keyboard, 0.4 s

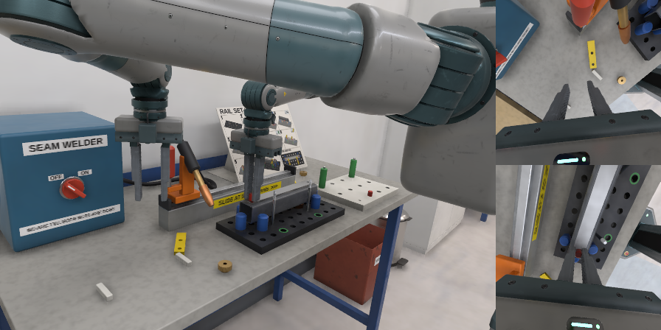R 32 339 870, 0 100 0, 82 0 -58, 14. L -189 288 708, 0 100 0, 99 0 12, 42. Base. Camera 444, 2 28 96, 100 -6 0

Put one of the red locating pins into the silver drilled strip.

R> r3 s1 z13
